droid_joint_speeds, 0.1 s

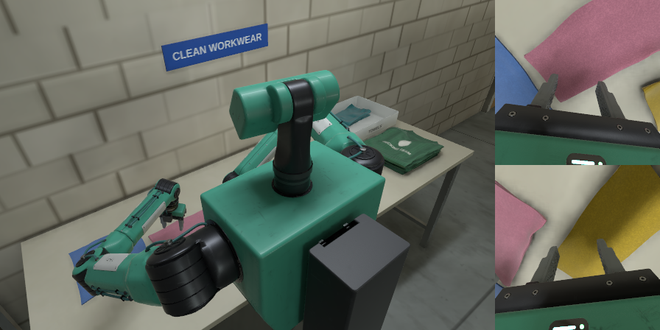R joints 90 27 -126 110 -116 54 -41, 510 -107 94, 17 4 -98, -70 -70 -15, 59. L joints 55 23 -72 84 50 -86 13, 638 97 90, 15 3 -99, -69 -72 -12, 60. Torso joints 761. Base. Camera -309 344 1025, 68 -45 -58, -58 -81 -5

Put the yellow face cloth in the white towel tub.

[-0.08, 0.10, 0.09, 0.02, 0.16, 0.07, -0.84, 0.46, -0.02, -0.20, 0.14, -0.28, 0.04, -0.12, 0.49, 0.46, -0.006, 0.000, 0.000, 0.00]
